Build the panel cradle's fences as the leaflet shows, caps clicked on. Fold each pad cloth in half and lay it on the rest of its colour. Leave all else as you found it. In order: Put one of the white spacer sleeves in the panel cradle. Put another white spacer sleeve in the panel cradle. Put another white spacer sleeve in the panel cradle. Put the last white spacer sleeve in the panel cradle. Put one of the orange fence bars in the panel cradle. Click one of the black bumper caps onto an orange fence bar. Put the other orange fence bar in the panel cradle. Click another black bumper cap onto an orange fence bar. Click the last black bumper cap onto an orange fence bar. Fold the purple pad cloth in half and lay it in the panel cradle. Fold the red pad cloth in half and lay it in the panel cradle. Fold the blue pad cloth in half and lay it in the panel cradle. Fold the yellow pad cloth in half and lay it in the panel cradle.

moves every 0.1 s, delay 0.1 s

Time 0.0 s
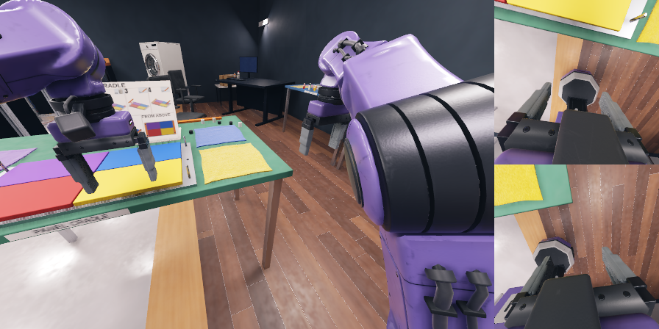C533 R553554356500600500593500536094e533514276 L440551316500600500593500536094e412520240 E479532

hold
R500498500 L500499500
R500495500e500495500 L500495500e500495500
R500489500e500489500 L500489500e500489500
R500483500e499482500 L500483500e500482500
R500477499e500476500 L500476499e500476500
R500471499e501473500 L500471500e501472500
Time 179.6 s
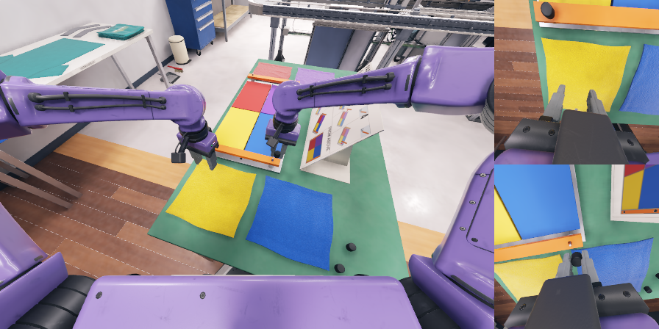C554 R528614345500600499595500469021e578521288 L469607328500600501590500457044e403528283 E500554

hold
R499500503 L501500495
L500500498
hold
hold
R501507500
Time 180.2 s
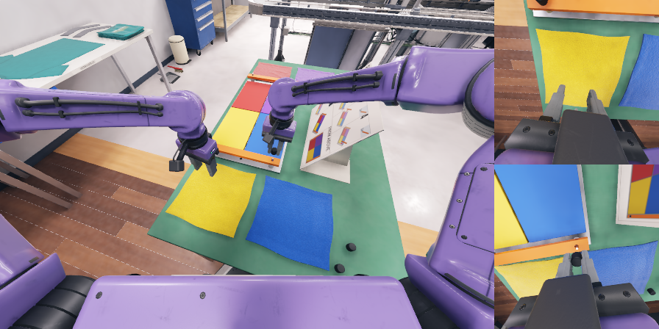C554 R526614348500600500595500469021e575523290 L469607323500600500590500456044e401527281 E500554

R501515500500499500500
R501522500
R500524501
R500518500
R500510500501500500500
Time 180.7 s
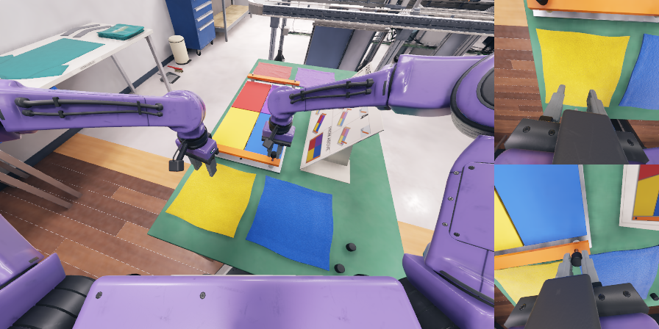C554 R526620348500600500595500470021e575525292 L469607323500600500590500456044e401527281 E500554

hold
hold
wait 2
R500501500
R500502500e503503502
R500503500
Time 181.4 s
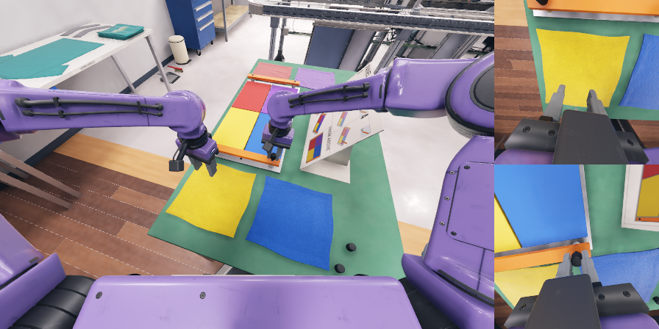C554 R526622348500600500595500470021e574525292 L469607323500600500590500456044e401527281 E500554

R500503500
R500504500
R500504500
R500504499
R500505500
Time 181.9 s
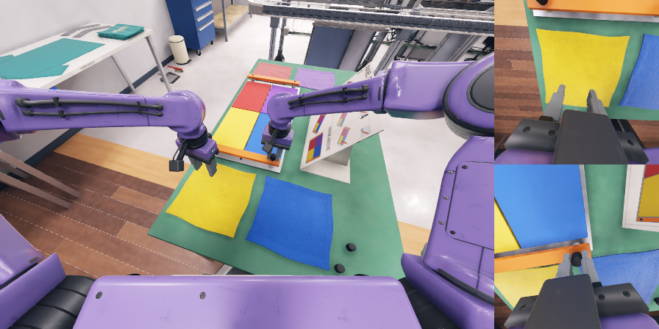C554 R526623348500600500595500470021e575526293 L469607323500600500590500456044e401527281 E500554

R500505500
R500504500
R500504500
R500504500
R500504500
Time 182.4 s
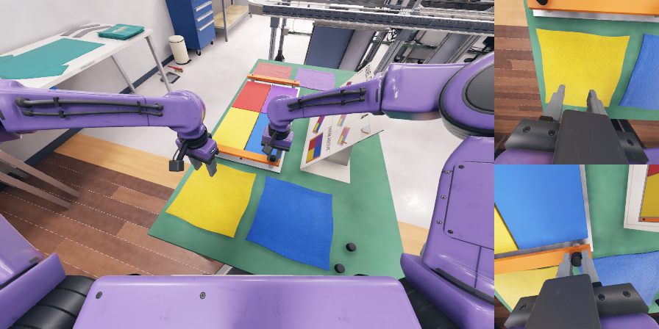C554 R526625348500600500595500470021e574527294 L469607323500600500590500456044e401527281 E500554

R500504500
R500505500
R500507500
R500508500
R500509500
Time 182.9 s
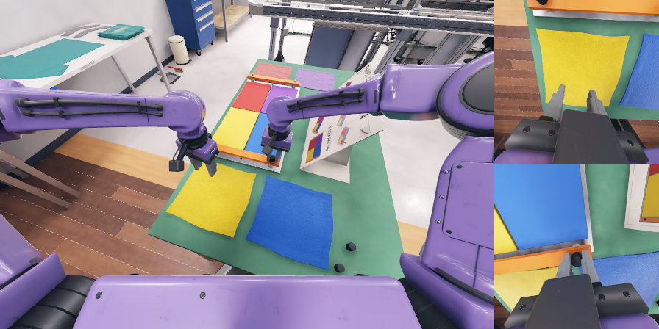C554 R526625348500600501595500470021e574527294 L469607323500600500590500456044e401527281 E500554

R500511500
R500512500
hold
R500512501
hold
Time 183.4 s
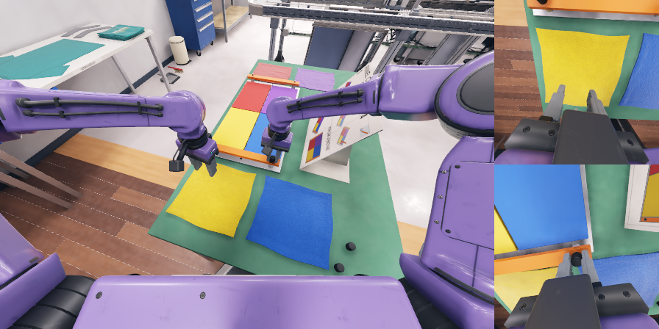C554 R526625348500600501595500470021e574527295 L469607324500600500590500456044e401527282 E500554

hold
R500509501
R500506501
R500503501
R500501501
R500499501
